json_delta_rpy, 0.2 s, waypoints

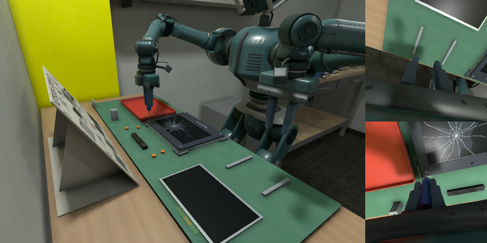R 515 -110 109, 0 0 -100, -2 100 0, 17. L 397 379 181, 0 0 -100, 15 -99 0, 30. Base. Camera 834 639 392, -49 -77 -41, -84 53 2

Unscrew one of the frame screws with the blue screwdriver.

{"right": {"position": {"x": -0.2, "y": -1.0, "z": -7.0}, "rotation": {"roll": -0.1, "pitch": -0.1, "yaw": 26.4}, "grip": 0.00}, "left": {"position": {"x": 0.8, "y": -0.4, "z": 0.0}}, "base": {"forward": -0.1, "left": 0.0, "turn_left": 0.0}}
